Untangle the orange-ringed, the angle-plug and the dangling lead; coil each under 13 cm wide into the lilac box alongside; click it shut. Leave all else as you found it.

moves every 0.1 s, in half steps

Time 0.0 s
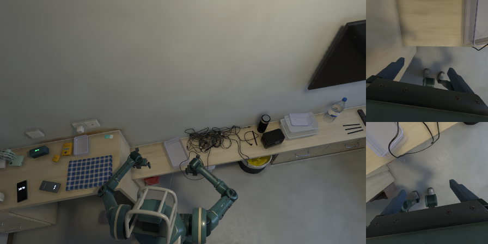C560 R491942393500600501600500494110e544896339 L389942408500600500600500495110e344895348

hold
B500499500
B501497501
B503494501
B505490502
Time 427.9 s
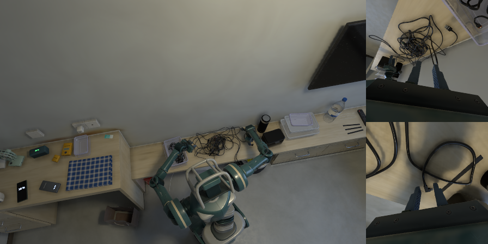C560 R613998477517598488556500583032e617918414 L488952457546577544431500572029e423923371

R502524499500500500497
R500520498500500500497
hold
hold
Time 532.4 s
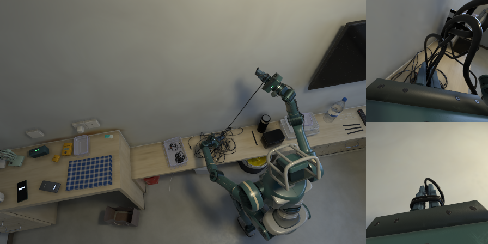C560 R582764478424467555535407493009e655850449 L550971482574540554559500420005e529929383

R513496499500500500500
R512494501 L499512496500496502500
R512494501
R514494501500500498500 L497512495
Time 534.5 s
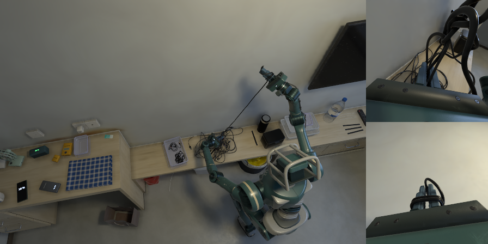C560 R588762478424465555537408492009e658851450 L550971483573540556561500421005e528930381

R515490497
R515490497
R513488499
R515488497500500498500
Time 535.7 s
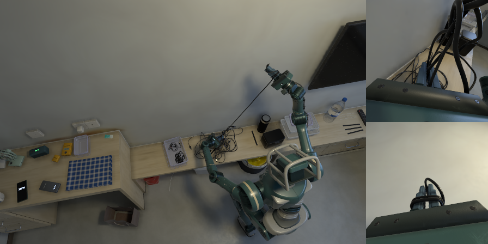C560 R595759479425463555539408491009e662850450 L550971483573540556561500421005e528930381

R515488497500500498500
R515488497
R515488499500500498500
R515488499
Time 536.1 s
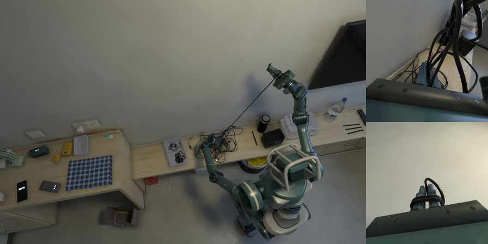C560 R598758479426462555539409490009e663850451 L550970483573540556561500421005e528930381

R515488497
R517488498500500498500
R517488498
R515488497
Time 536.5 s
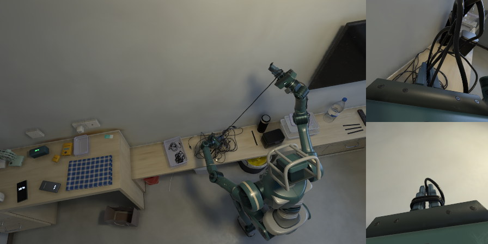C560 R600757479426461555540409490009e664850451 L550970483573540556561500421005e528930381

R515486496500500498500
R517486498
R517488498
R515490497500500498500
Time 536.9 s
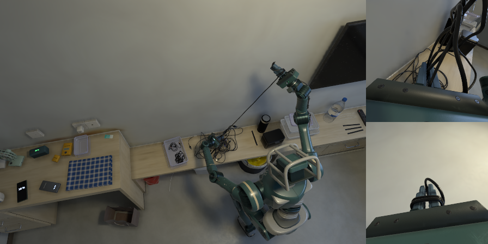C560 R602756479426461555540409490009e665850451 L550970483573540556561500421005e528930381

R513488497
R515488497
R515488497500502498500
R515490497
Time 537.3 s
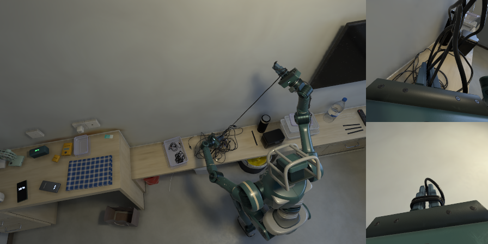C560 R605755479426460555541409489009e666849450 L550971483573540556561500421005e528930381

R515490499500500498500
R515490499
R515488499500500498500
R515488497
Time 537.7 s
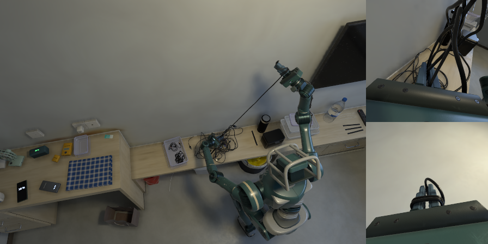C560 R607754479427460555541410489009e667849450 L550971483573540556561500421005e528930381

R517488498500500498500
R515490499
R515490499500500498500
R515490499
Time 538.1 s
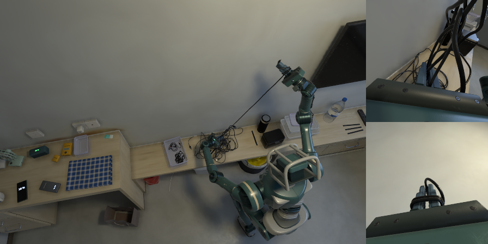C560 R609753479427459555542410489009e668848450 L550971483573540556561500421005e528930381

R515490497502500499500
R515490497
R515490499500500500500
R515488499
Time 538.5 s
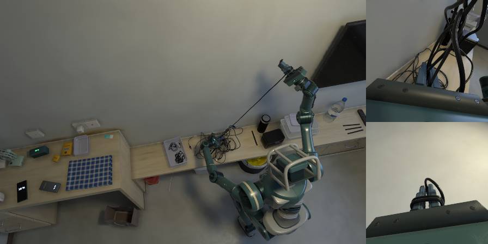C560 R612752479427458555543410488009e669848450 L550971483573540556561500421005e528930381

R515488499
R517490498
R517490498500500498500
R515490497
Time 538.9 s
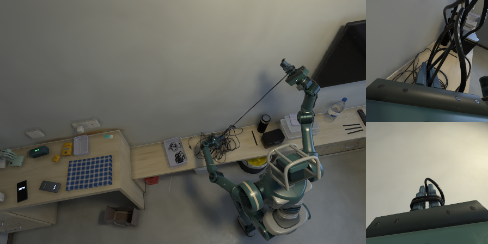C560 R614751480428458555543411488009e670848450 L550971483573540556561500421005e528930381

R515488499
R515488499500500498500
R517488498
R515488497
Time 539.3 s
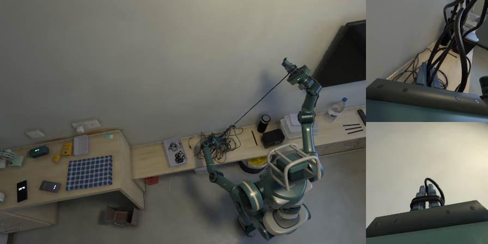C560 R616750480428457555544411488009e671848450 L550971483573540556561500421005e528930381

R517488498500500498500
R515490497
R517490498
R515488497500502498500
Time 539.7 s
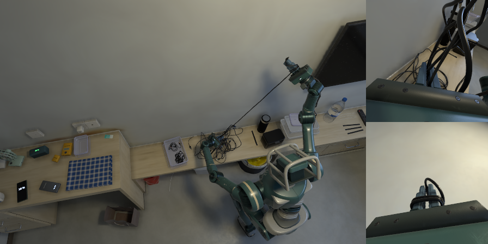C560 R618749480428457554544411487009e672847450 L550971483573540556561500421005e528930381

R517488498
R515488497500500498500
R517488498
R517488498500500498500
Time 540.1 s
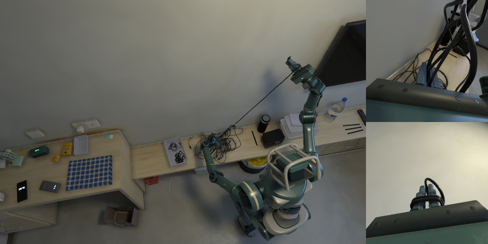C560 R621748480429456555545411487009e673847450 L550970483573540556561500421005e528930381

R517488498
R517488498
R517488498
R517488498502500499500
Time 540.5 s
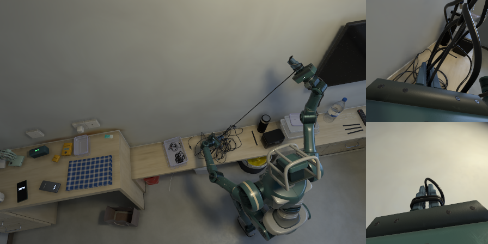C560 R623747480429456555545412487009e674846449 L550970483573540556561500421005e528930381

R517488496
R517488498
R517486496
R515488497
